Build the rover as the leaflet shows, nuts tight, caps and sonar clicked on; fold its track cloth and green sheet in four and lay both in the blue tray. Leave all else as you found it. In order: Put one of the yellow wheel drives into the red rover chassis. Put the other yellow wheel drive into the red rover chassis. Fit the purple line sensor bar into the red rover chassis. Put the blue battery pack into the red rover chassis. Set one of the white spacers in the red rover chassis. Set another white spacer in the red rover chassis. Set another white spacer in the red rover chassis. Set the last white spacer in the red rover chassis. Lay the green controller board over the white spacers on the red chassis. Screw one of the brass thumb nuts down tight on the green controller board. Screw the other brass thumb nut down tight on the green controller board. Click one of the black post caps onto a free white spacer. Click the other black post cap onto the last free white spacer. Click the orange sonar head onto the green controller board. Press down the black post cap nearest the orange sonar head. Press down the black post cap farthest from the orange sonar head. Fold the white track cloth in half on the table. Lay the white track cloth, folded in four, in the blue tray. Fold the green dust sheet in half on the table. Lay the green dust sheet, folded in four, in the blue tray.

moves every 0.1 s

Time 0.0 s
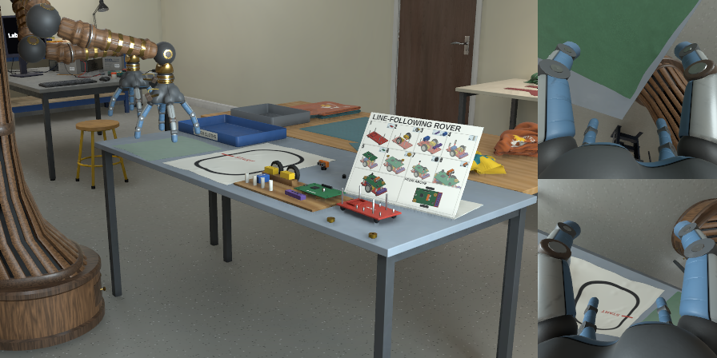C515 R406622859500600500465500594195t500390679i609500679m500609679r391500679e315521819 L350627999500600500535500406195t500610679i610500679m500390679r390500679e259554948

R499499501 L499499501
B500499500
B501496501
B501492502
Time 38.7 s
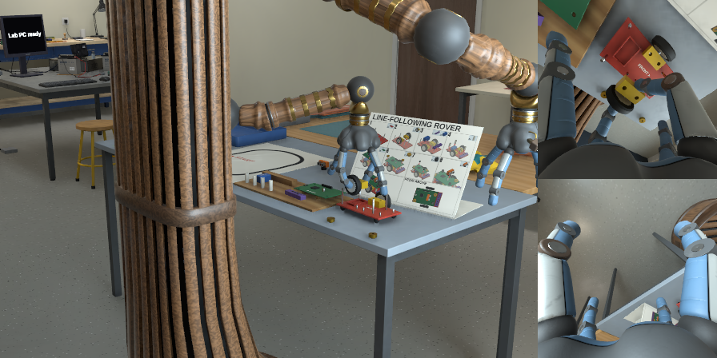C515 R656622666500600500436500577195t500390679i609500679m500609679r391500679e584521597 L566643755500600502582499557042t500531677i627500673m499469678r385500677e463587750

L501531495
L500525499
L499513500m501523488
L498503500
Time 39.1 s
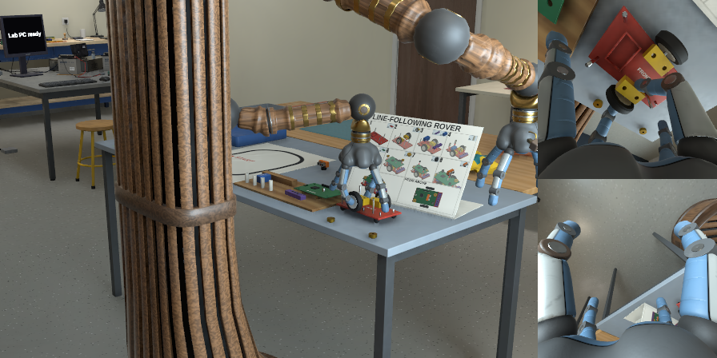C515 R656622666500600500436500577195t500390679i609500679m500609679r391500679e584521597 L567654754500600502582499557042t500531677i627500673m500469678r385500677e462587750

L498499500
hold
hold
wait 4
L499500500
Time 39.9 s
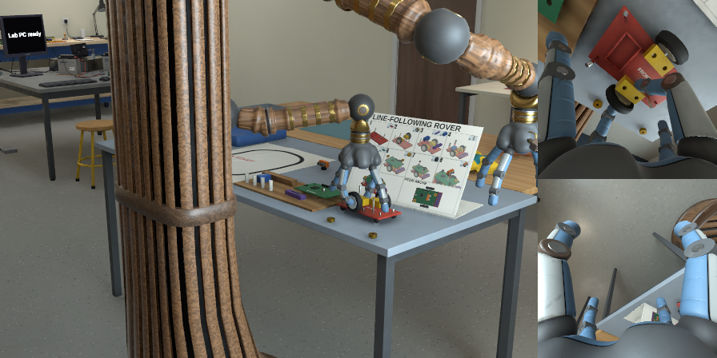C515 R656622666500600500436500577195t500390679i609500679m500609679r391500679e584521597 L567654753500600502582499557042t500531677i627500673m500469678r385500677e462587751

L499501500499500499500
L499501500499499498500
L498501500
L498502500
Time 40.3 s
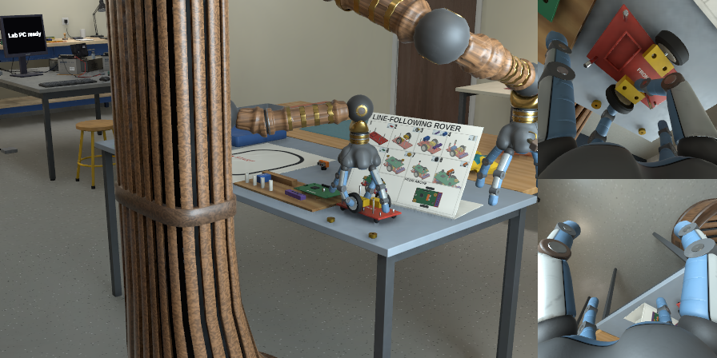C515 R656622666500600500436500577195t500390679i609500679m500609679r391500679e584521597 L567654753502600501582498558042t500531677i627500673m500469678r385500677e461587751

L498502500
L499502500
L499503500
L499503500
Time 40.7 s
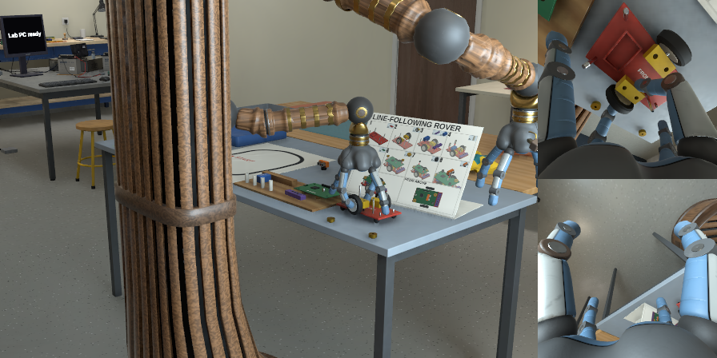C515 R656622666500600500436500577195t500390679i609500679m500609679r391500679e584521597 L567656753502600501582498558042t500531677i627500673m500469678r385500677e461587751

L498502500
L498503501
L499503500
L499503500
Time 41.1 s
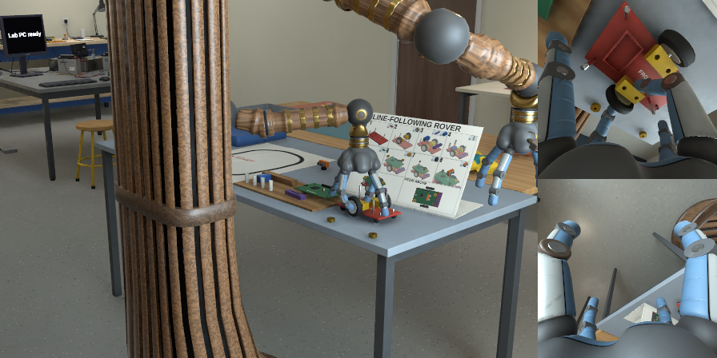C515 R656622666500600500436500577195t500390679i609500679m500609679r391500679e584521597 L567658753502600501582498558042t500531677i627500673m500469678r385500677e461587751

L499502500
hold
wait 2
Lt500492496i501500499m500512495
L499500500t500499500i501500500m500501500
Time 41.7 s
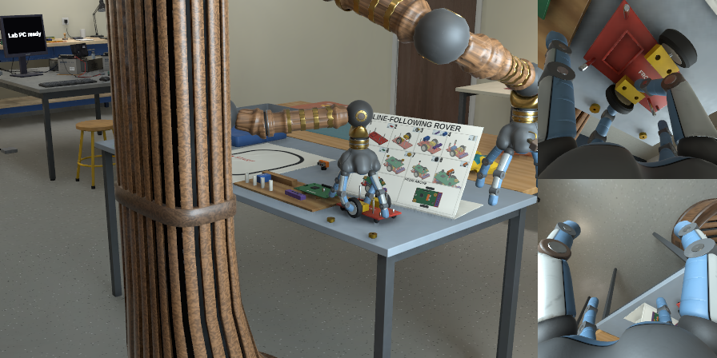C515 R656622666500600500436500577195t500390679i609500679m500609679r391500679e584521597 L567658753502600501582498558042t500531677i626500673m500468678r385500677e461587751

Lt500501500i501500500m500499500
Lt500502500m500499500
Lt500502499m500499499
Lt500502499m500498499
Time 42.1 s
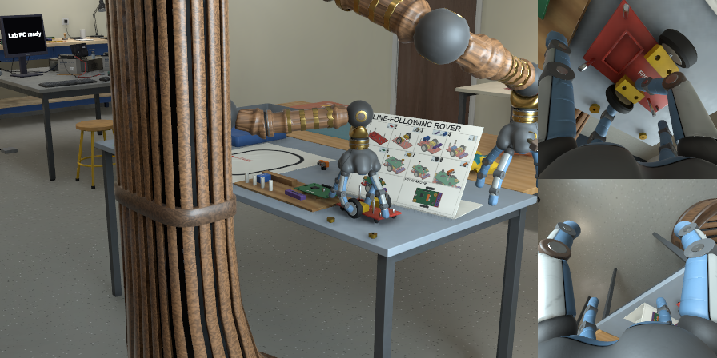C515 R656622666500600500436500577195t500390679i609500679m500609679r391500679e584521597 L567659753502600501582498558047t500533677i626500673m500466679r385500677e461587751

Lt500503500m500496499
Li502500499r498500499
Lt500503501i508500494m500497501r485500492
Lt500503501i514500490m500498501r483500491
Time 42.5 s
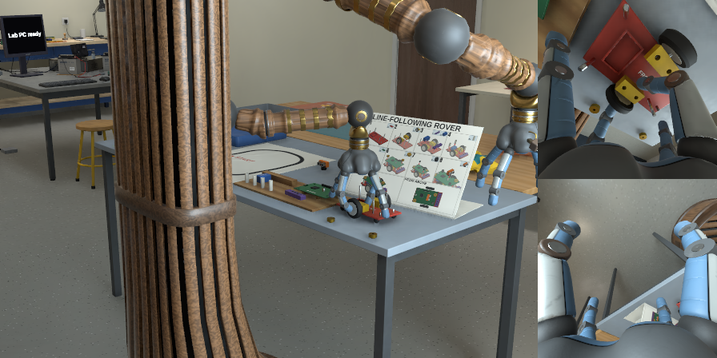C515 R656622666500600500436500577195t500390679i609500679m500609679r391500679e584521597 L567659753502600501582498558054t500536677i628500672m500462678r381500675e461587751

Lt500503501i511500492m500498501r483500490
Lt500502501i511500491r485500490
Li508500493r487500490
Lr491500493
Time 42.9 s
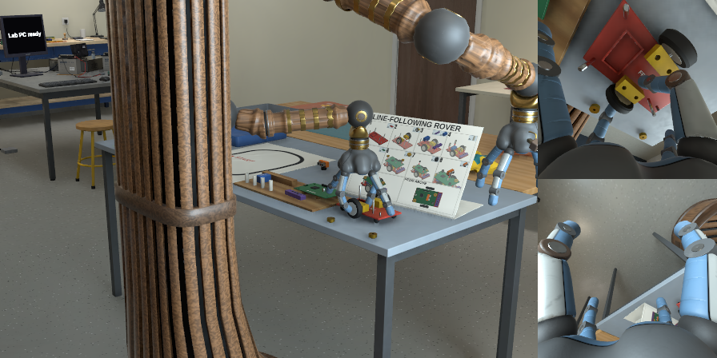C515 R656622666500600500436500577195t500390679i609500679m500609679r391500679e584521597 L567659753502600501582498558059t500539679i642500661m500461679r359500662e461587751

L499497500r495500496
L499493500i502500498
L498486500r499500499
L498477500
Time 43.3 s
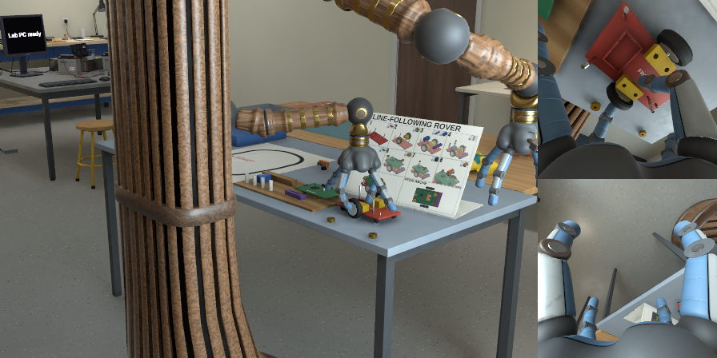C515 R656622666500600500436500577195t500390679i609500679m500609679r391500679e584521597 L567655753502600501582498558059t500539679i645500658m500461679r355500658e461587752

L499472500
L499471500
L499471500
L499471500e508497492
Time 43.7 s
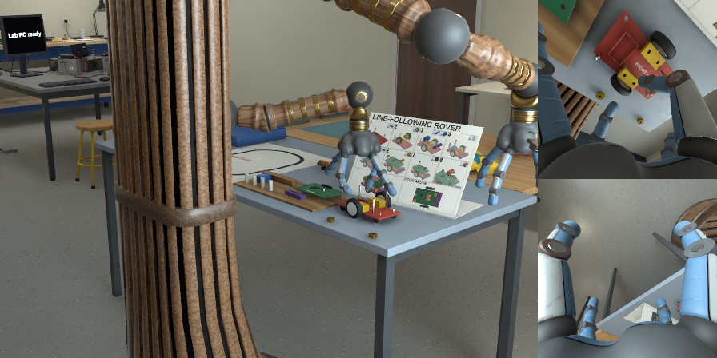C515 R656622666500600500436500577195t500390679i609500679m500609679r391500679e584521597 L567643753503600501582497558059t500539679i646500657m500461679r355500659e461587751

L499478501e507497492
L499490500
hold
hold
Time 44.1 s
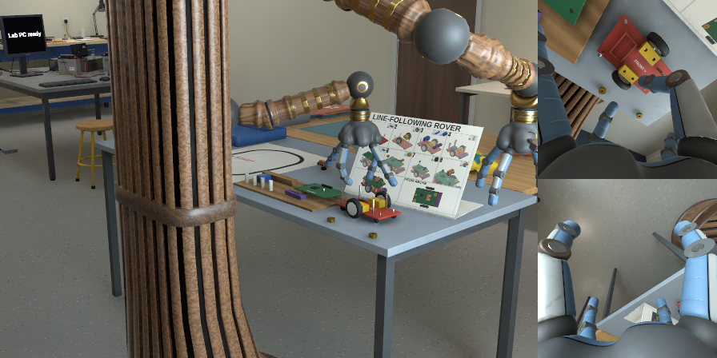C515 R656622666500600500436500577195t500390679i609500679m500609679r391500679e584521597 L567637753502600501582498558059t500539679i646500657m500461679r356500659e463587750

L494499504500496500500t500506500m500494500
L489499509500491500500t500512500m500488500
L485500514500487500500t500516500m500484500
L482500518500484500500t500517500m500482500
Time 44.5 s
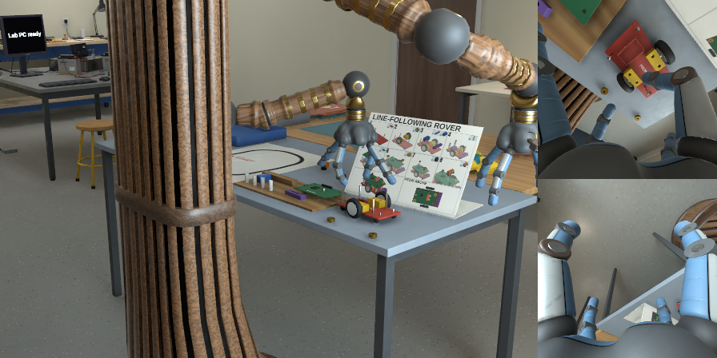C515 R656622666500600500436500577195t500390679i609500679m500609679r391500679e584521597 L564637756502600501576498565075t500548679i646500657m500453679r356500659e459588752

L480500520499482500500t500512500m500487500
L480500519499482500500
L480500519500482501500
L480501519500482501500
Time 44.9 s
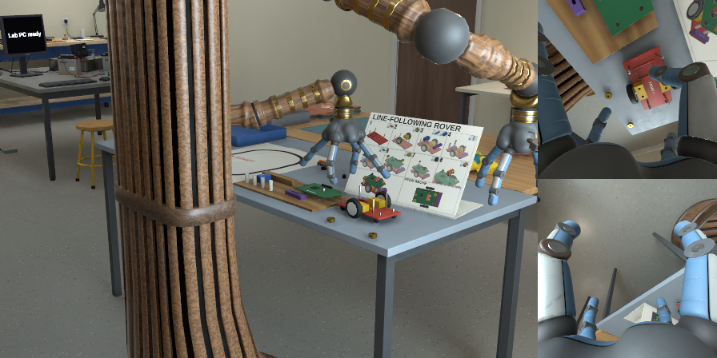C515 R656622666500600500436500577195t500390679i609500679m500609679r391500679e584521597 L555637766502600501552498585105t500563679i646500657m500438679r356500659e452590758

L479501520499482501500
L479501520499482500500
L480501520500482500500
L480501520500482501500
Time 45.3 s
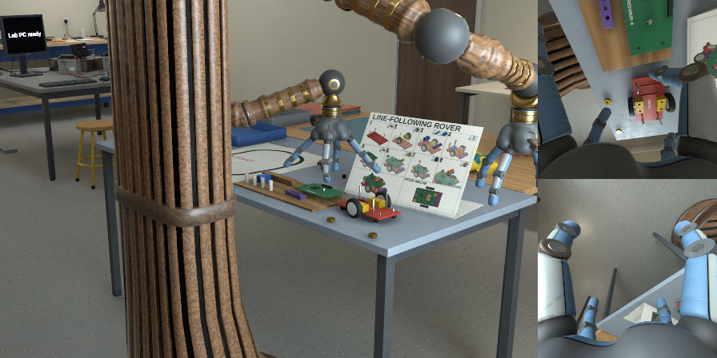C515 R656622666500600500436500577195t500390679i609500679m500609679r391500679e584521597 L547638775501600501526499597105t500563679i646500657m500438679r356500659e444591765

L479501520499482501500
L479502520499483501500
L479502520500483500500
L479503520500482500500
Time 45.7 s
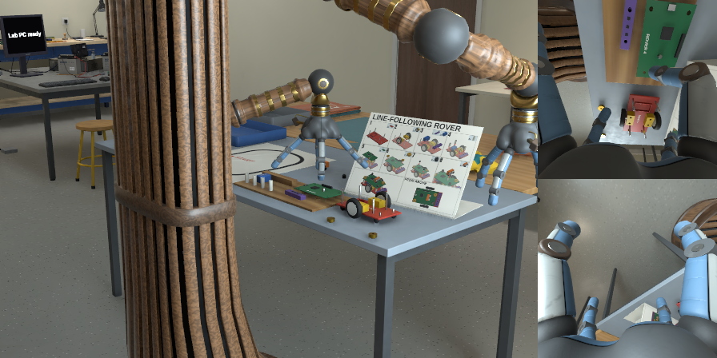C515 R656622666500600500436500577195t500390679i609500679m500609679r391500679e584521597 L538639784500600500498500600105t500563679i646500657m500438679r356500659e436591771

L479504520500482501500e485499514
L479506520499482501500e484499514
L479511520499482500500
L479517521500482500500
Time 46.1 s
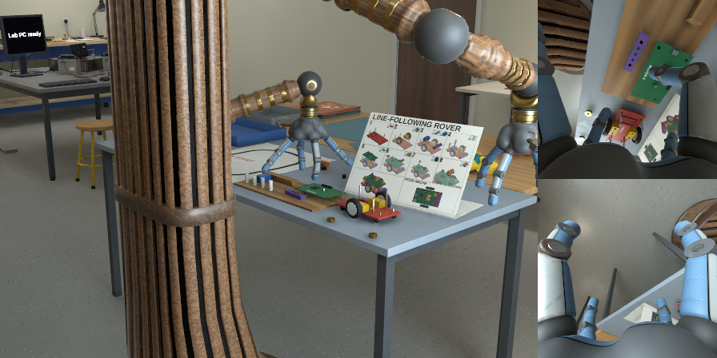C515 R656622666500600500436500577195t500390679i609500679m500609679r391500679e584521597 L529642793500600500470500595105t500563679i646500657m500438679r356500659e427591778

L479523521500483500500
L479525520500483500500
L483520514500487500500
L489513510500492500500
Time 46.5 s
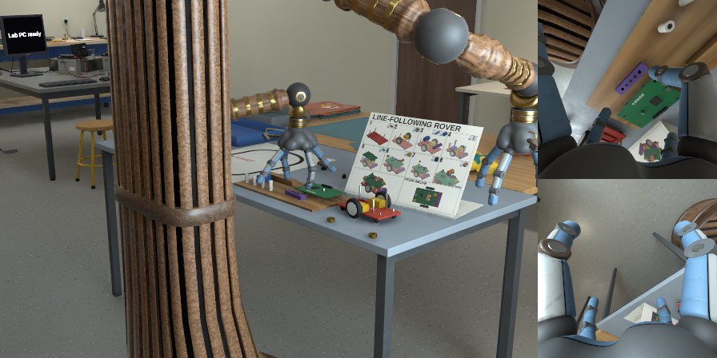C515 R656622666500600500436500577195t500390679i609500679m500609679r391500679e584521597 L521652801500600500447500585105t500563679i646500657m500438679r356500659e419589781

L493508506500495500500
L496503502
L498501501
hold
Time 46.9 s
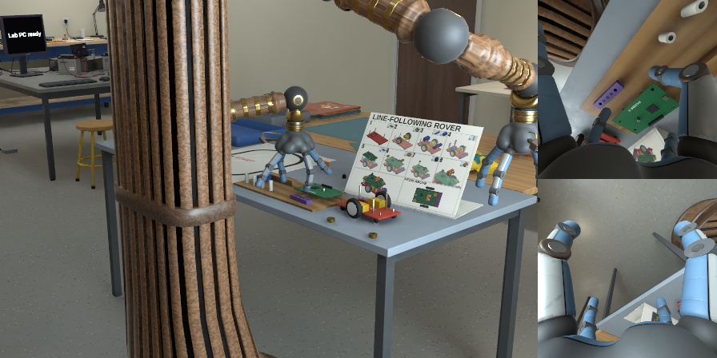C515 R656622666500600500436500577195t500390679i609500679m500609679r391500679e584521597 L519655802499600500443500582105t500563679i646500657m500438679r356500659e418589781

hold
hold
L501499495500499499500t500499500m500501500
L503500489
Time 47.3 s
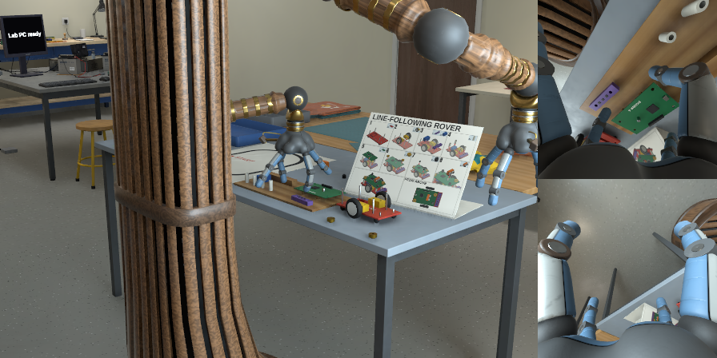C515 R656622666500600500436500577195t500390679i609500679m500609679r391500679e584521597 L520655802500600500443500582105t500563679i646500657m500438679r356500659e418589781

L505501484
L506502481
L506504482501500499500
L505506485
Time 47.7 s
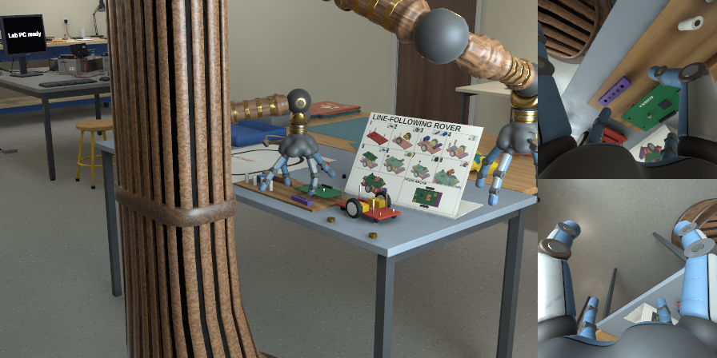C515 R656622666500600500436500577195t500390679i609500679m500609679r391500679e584521597 L523656794501600501443500582104t500562679i646500657m500438679r356500659e419589780

L503511487
L502515491
L500514495
L499509499
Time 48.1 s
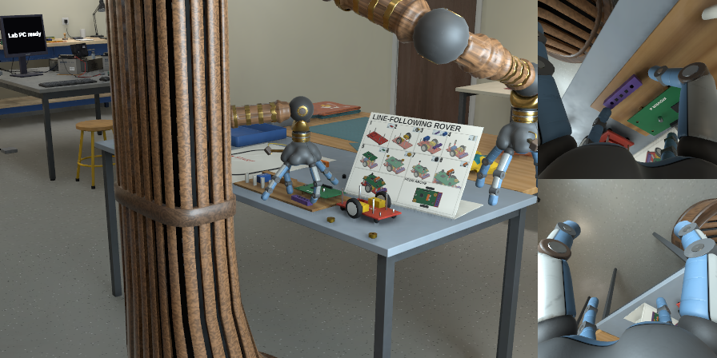C515 R656622666500600500436500577195t500390679i609500679m500609679r391500679e584521597 L524661790501600501443500582104t500562679i646500657m500438679r356500659e420590779

L498506501
hold
L498501501
Lm500499500
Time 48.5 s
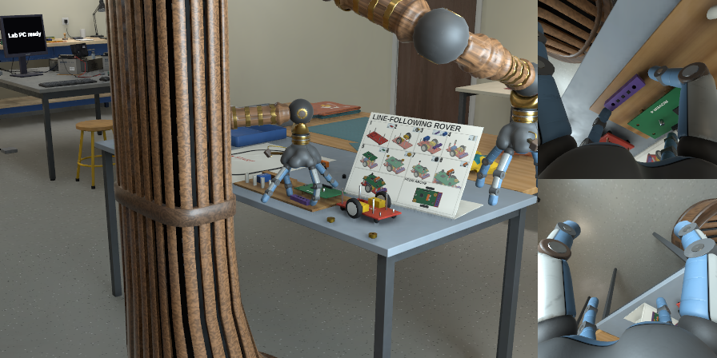C515 R656622666500600500436500577195t500390679i609500679m500609679r391500679e584521597 L524663790501600500443500582103t500562679i646500657m500439679r356500659e419590779

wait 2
L499500500m499500501
L499499499
L499498497
L499499496
L499499496
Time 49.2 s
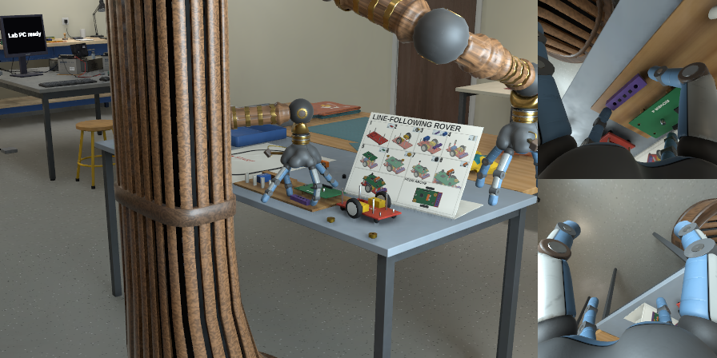C515 R656622666500600500436500577195t500390679i609500679m500609679r391500679e584521597 L524663789501600501443500582103t500562679i646500657m499438679r356500659e419590779

L498500497
L498500498
Lm501500499
hold
hold
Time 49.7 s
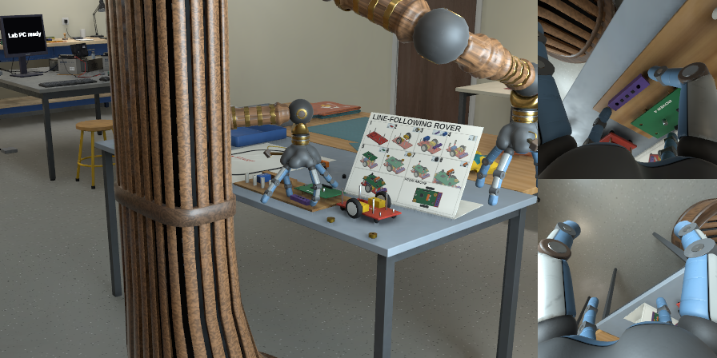C515 R656622666500600500436500577195t500390679i609500679m500609679r391500679e584521597 L524663788501600501443500582103t500562679i646500657m500439678r356500659e419590780

Lt500494501m500503501
hold
Lt500493501
Lt500492500m500504501
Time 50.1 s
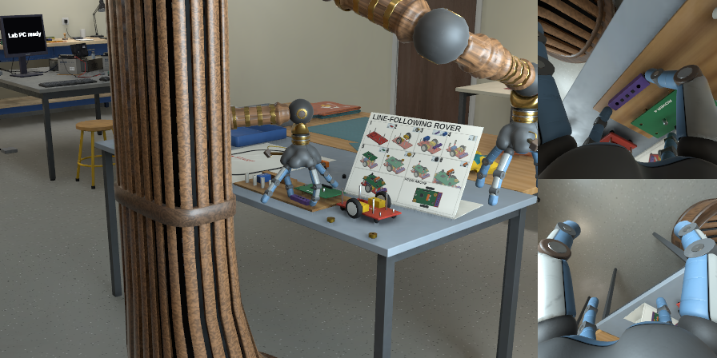C515 R656622666500600500436500577195t500390679i609500679m500609679r391500679e584521597 L524663788501600501443500582094t500554680i646500657m500441680r356500659e419590780

Lt500492500m500503501
Lt500491499m500503501
Lt500491499
Lt500490498
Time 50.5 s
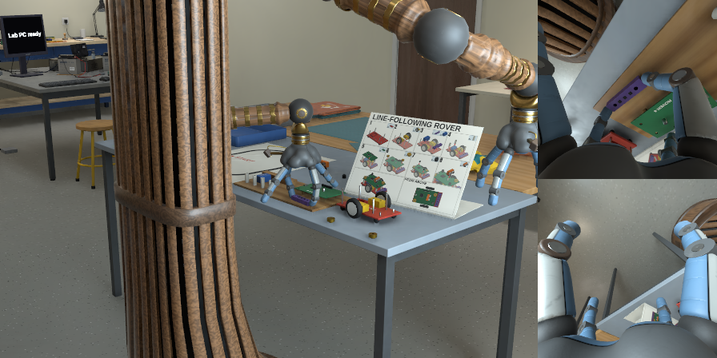C515 R656622666500600500436500577195t500390679i609500679m500609679r391500679e584521597 L524662788501600500443500582086t500547680i646500657m500441681r356500659e419590780

Lt500490498
Lt500489497
Lt500488497
Lt500488496
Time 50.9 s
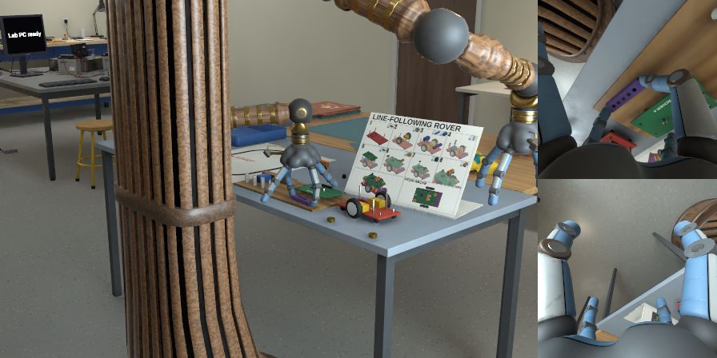C515 R656622666500600500436500577195t500390679i609500679m500609679r391500679e584521598 L524662788501600500443501582085t500542679i646500657m500437681r356500659e419590780

L499499499
L499492499t500490495
L500483499500498500500t500493496e504500501
L502470498500495500500e508501499
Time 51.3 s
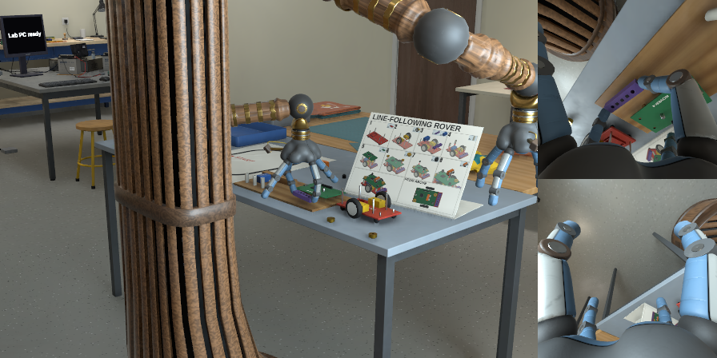C515 R656622666500600500436500577195t500390679i609500679m500609679r391500679e584521597 L524657788501600500441501581085t500539677i646500657m500434682r356500659e419590780

L505461497500492500500e513503493
L508465495500489501500e517503489
L511474493500487501500
L516483489500485500500
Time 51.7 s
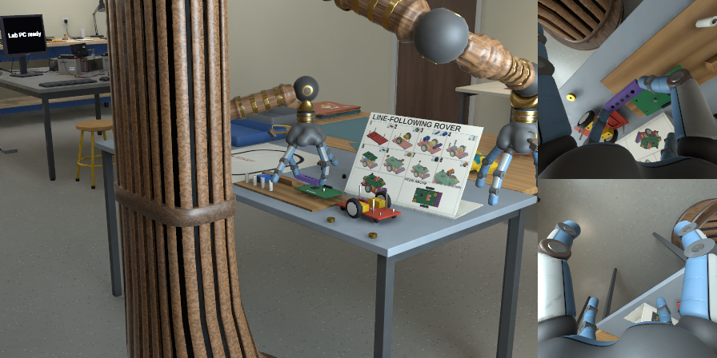C515 R656622666500600500436500577195t500390679i609500679m500609679r391500679e584521597 L529643785501600500427501569085t500539677i646500657m500434682r356500659e425590777

L519490486500484500500
L523493484500483501500
L527494481500482501500
L529495478500483500500
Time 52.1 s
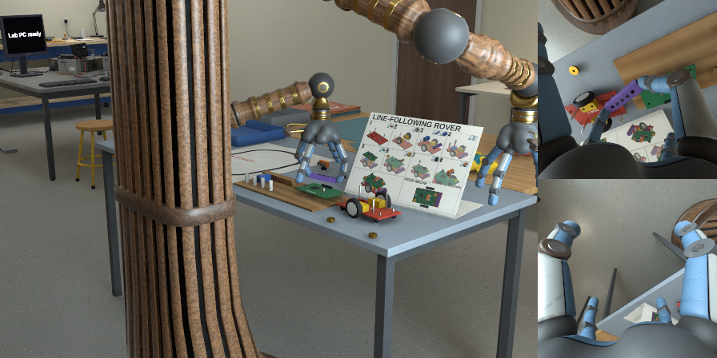C515 R656622666500600500436500577195t500390679i609500679m500609679r391500679e584521597 L540641777500600500411500547085t500539677i646500657m500434682r356500659e437591769

L530495477500483500500
L531495477500482500500
L531496476500483500500
L530498478501483499500
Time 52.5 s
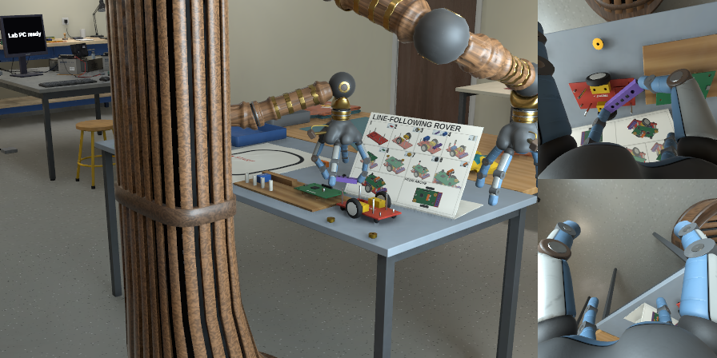C515 R656622666500600500436500577195t500390679i609500679m500609679r391500679e584521597 L555639766499600500402499521085t500539677i646500657m500434682r356500659e452590760

L528499480501482499500
L526499480500483499500
L525499479500483499500e527492479
L526499479500483499500
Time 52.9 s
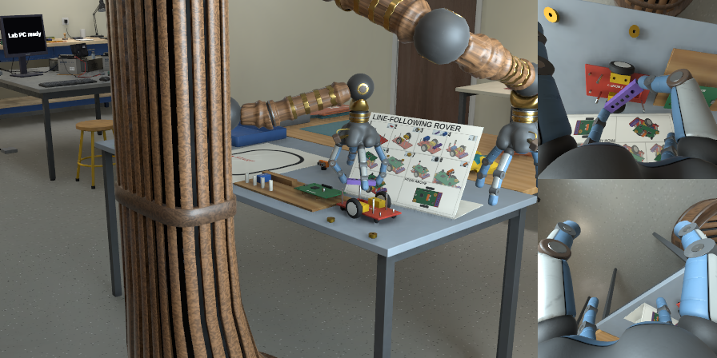C515 R656622666500600500436500577195t500390679i609500679m500609679r391500679e584521597 L567639757499600501400499493085t500539677i646500657m500434682r356500659e463587752

L527500478500483499500
L527501480500482499500
L526501481500482499500
L523501482500483499500
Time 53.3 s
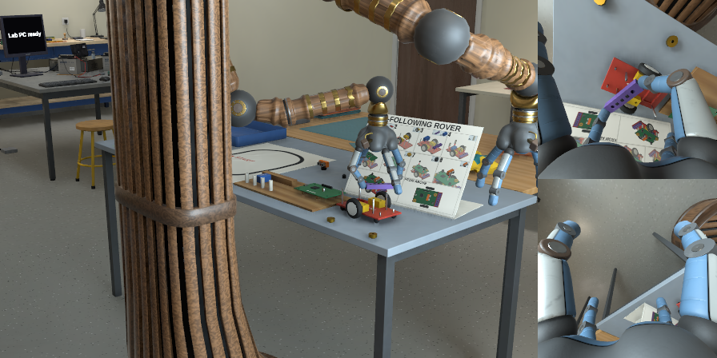C515 R656622666500600500436500577195t500390679i609500679m500609679r391500679e584521597 L580640748499600501406499466085t500539677i646500657m500434682r356500659e475582744

L520501484500483499500
L515502488500483499500
L509505492500484499500
L504513496500489499500
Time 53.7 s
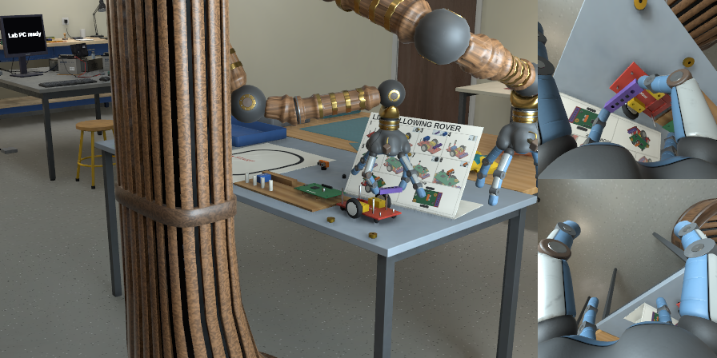C515 R656622666500600500436500577195t500390679i609500679m500609679r391500679e584521597 L586643743499600500418499443085t500539677i646500657m500434682r356500659e482578739

L500520499500494499500
L498522501
L498519500
L499512500
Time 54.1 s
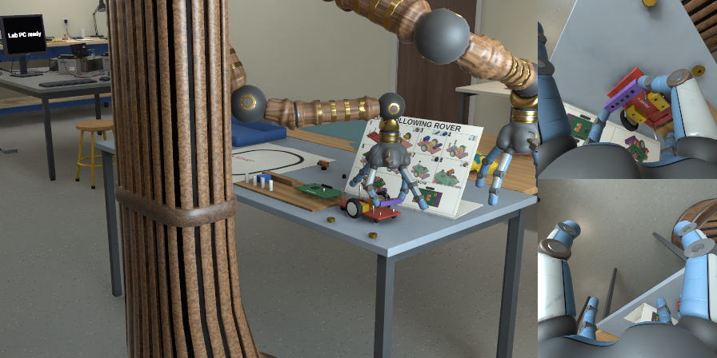C515 R656622666500600500436500577195t500390679i609500679m500609679r391500679e584521597 L586652743499600500420499440085t500539677i646500657m500434682r356500659e482578740

L499506500
L499502500
hold
hold
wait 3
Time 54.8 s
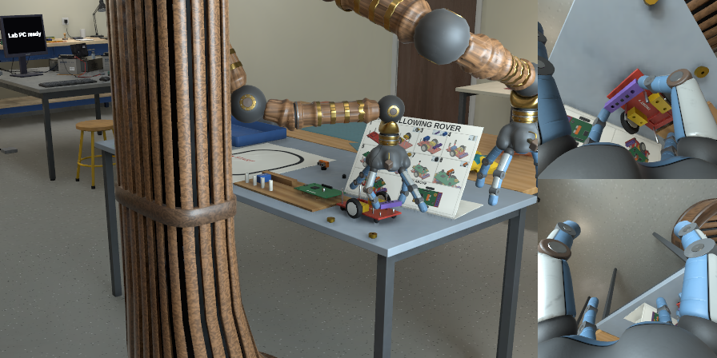C515 R656622666500600500436500577195t500390679i609500679m500609679r391500679e584521597 L586653743499600500420500441085t500539677i646500657m500434682r356500659e482578740

hold
hold
L497500499502500498500
L495500498504500497500
L494500497504500497500e492502496
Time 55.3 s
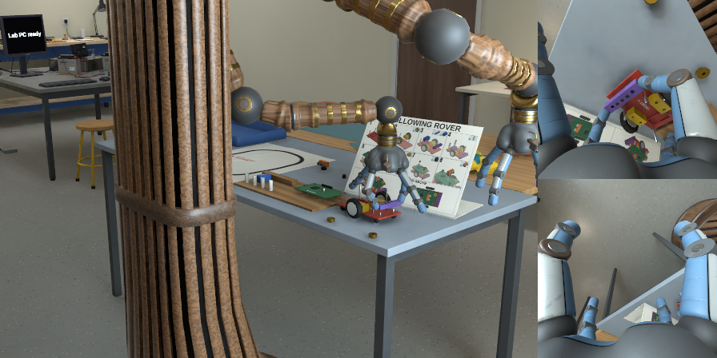C515 R656622666500600500436500577195t500390679i609500679m500609679r391500679e584521597 L585653742502600504420504441085t500539677i646500657m500434682r356500659e480579740

L494501497504500497500
L496502498
L498502500
L499502501
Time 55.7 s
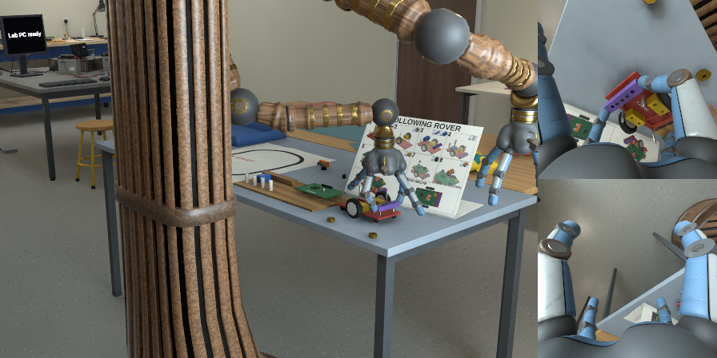C515 R656622666500600500436500577195t500390679i609500679m500609679r391500679e584521597 L584655742504600507420507441085t500539677i646500657m500434682r356500659e477580740

L499502501
hold
hold
hold
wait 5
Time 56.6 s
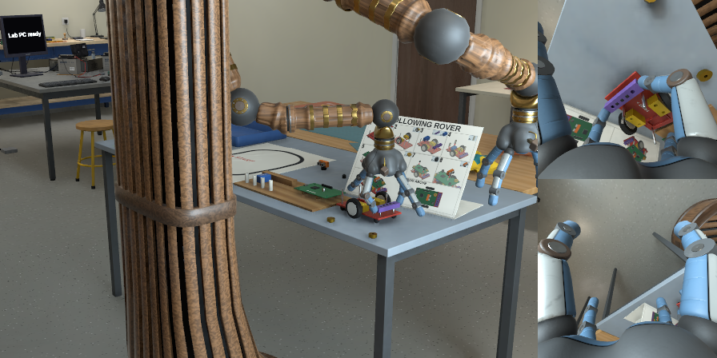C515 R656622666500600500436500577195t500390679i609500679m500609679r391500679e584521597 L585655742504600507420507441085t500539677i646500657m500434682r356500659e477580740

L498501499
L498503499
L499503500
L499502501
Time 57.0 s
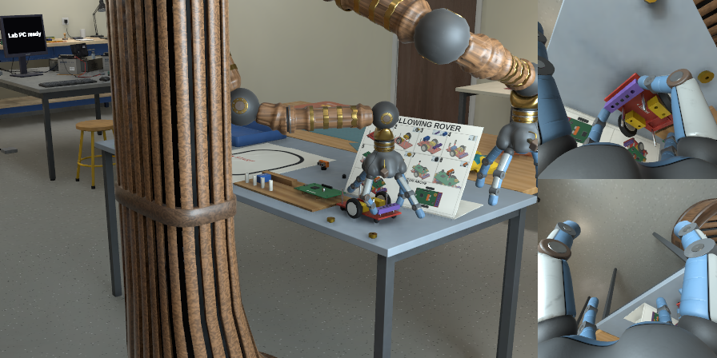C515 R656622666500600500436500577195t500390679i609500679m500609679r391500679e584521597 L585657742504600507420507441085t500539677i646500657m500434682r356500659e477580740

L499502500
L499503500
L498503500
L498502500
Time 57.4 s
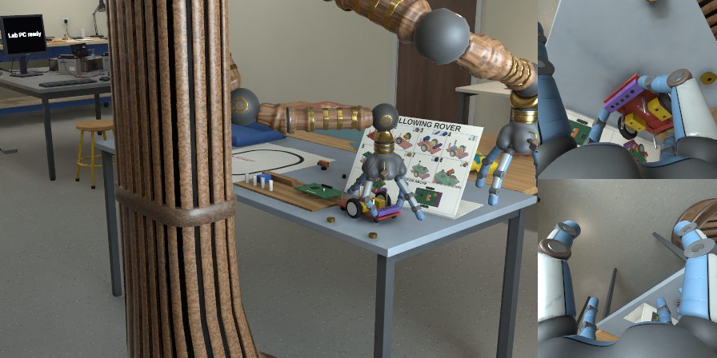C515 R656622666500600500436500577195t500390679i609500679m500609679r391500679e584521597 L584658742504600507420507441085t500539677i646500657m500434682r356500659e477580740

L499502500
L499503500
hold
hold
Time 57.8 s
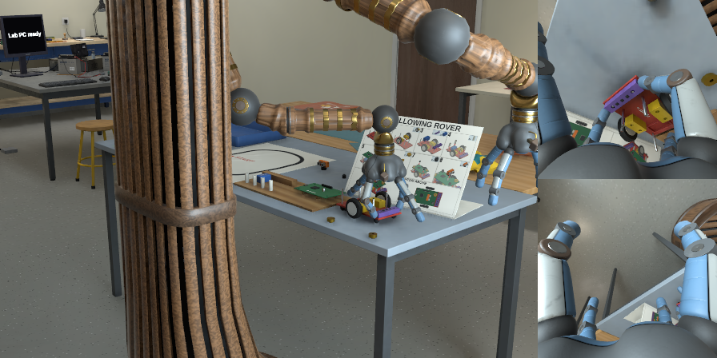C515 R656622666500600500436500577195t500390679i609500679m500609679r391500679e584521597 L585659742504600507420507441085t500539677i646500657m500434682r356500659e477580740

hold
Lt500507500m500492500
Lt500506499
Lm500492500
Lt500509501m500495499
